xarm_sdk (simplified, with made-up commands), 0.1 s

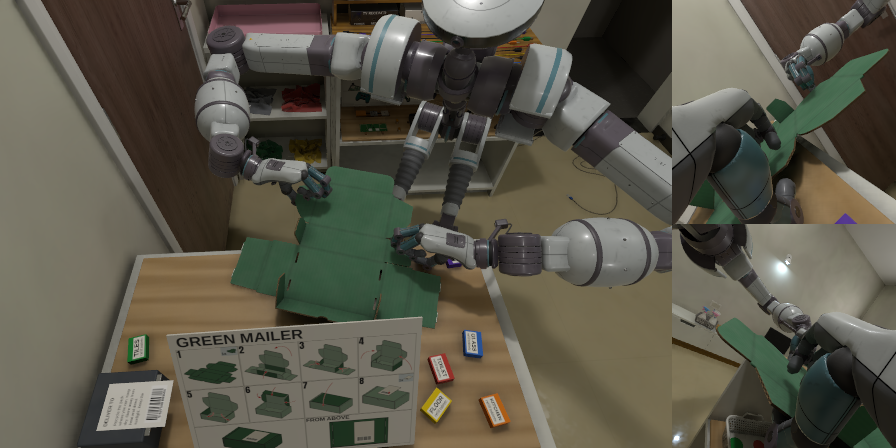R 511 -233 66, -6 60 -80, -8 80 60, 27, tips 24 25 134, 25 91 135, 8 55 93. L 563 28 41, 10 -56 -83, -16 81 -56, 26, tips 24 -26 133, 25 -91 135, 8 -54 93. Base. Camera 1091 73 818, -56 -24 -79, -40 91 1
right.set_servo_cartesian([510.6, -233.0, 65.5, 143.1, -0.2, -174.3])
right.set_gripper_position(195)
right.move_thumb(23.9, 25.4, 133.6)
right.move_index(24.6, 91.3, 134.8)
right.move_middle(8.1, 54.7, 92.9)
left.set_servo_cartesian([563.4, 28.3, 41.2, -145.6, -0.1, -169.2])
left.set_gripper_position(186)
left.move_thumb(24.0, -26.3, 133.1)
left.move_index(24.7, -91.1, 135.0)
left.move_middle(8.5, -54.3, 92.9)
base.move(0.0, 0.0, 0.0)

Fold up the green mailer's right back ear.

right.set_servo_cartesian([510.8, -232.9, 65.5, 143.1, -0.2, -174.3])
right.set_gripper_position(191)
right.move_thumb(23.3, 26.0, 133.0)
right.move_index(24.3, 91.3, 134.7)
right.move_middle(8.1, 54.8, 92.9)
left.set_servo_cartesian([562.5, 26.3, 38.6, -145.7, -0.3, -169.1])
left.set_gripper_position(214)
left.move_thumb(25.7, -22.9, 133.8)
left.move_index(24.6, -90.6, 135.1)
left.move_middle(8.5, -54.3, 93.0)
